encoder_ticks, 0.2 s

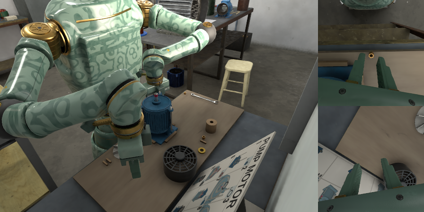R joints 75 45 -54 90 126 -138 40, 539 -302 152, -1 0 -100, -76 65 1, 39. L joints 88 17 -101 122 104 -101 124, 324 23 49, 0 0 -100, 25 97 0, 23. Torso joints 284. Base. Camera 802 -494 553, -54 60 -58, 77 64 -5
2905,2563,1437,3076,3479,473,2509,39,3048,2241,902,3436,3233,894,3457,23,284,0,0,2048

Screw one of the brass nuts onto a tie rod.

2906,2563,1437,3076,3479,473,2509,39,3033,2240,895,3428,3213,899,3446,23,284,0,0,2048
